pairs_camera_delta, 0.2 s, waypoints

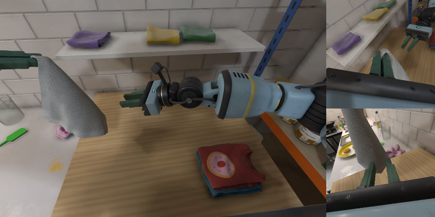R -120 -26 464, -94 9 32, 17 -70 70, 25. L -296 -113 333, 65 -23 72, 48 86 -15, 3. Base. Head -6 45. Camera 1393, 0 -71 -70

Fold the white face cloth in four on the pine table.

L: position x=+0 y=+0 z=+0 rotation rx=+0.1 ry=+0.0 rz=-0.1 grip=-2 | base forward=+0 left=+0 turn_left=+0.0
